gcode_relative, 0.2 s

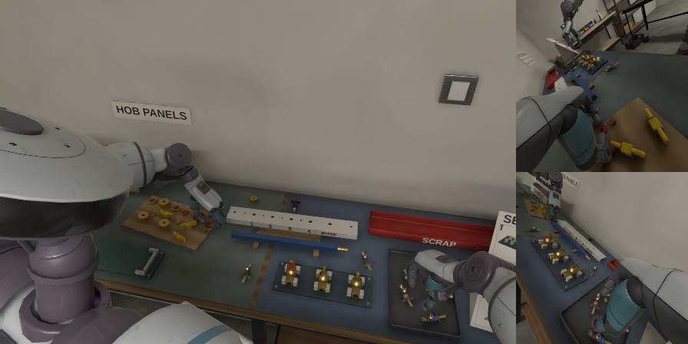R 689 -323 98, 3 12 -99, 70 70 11, 28, tips 21 24 153, 22 91 155, 9 54 93. L 660 336 9, 1 1 -100, -9 100 1, 9, tips 24 -37 134, 26 -77 135, 8 -54 93. Base. Camera -62 -386 954, 66 47 -59, 56 -83 -3

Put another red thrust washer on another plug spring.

T1 G91 G1 X0.0 Y0.0 Z0.0 A0.0 B0.0 C0.0 S27.5
T2 G91 G1 X0.0 Y0.0 Z0.0 A0.0 B0.0 C0.0 S4.9
T2 M100 (thumb) 0.7 -1.4 0.2
T2 M100 (index) 0.3 2.6 0.1
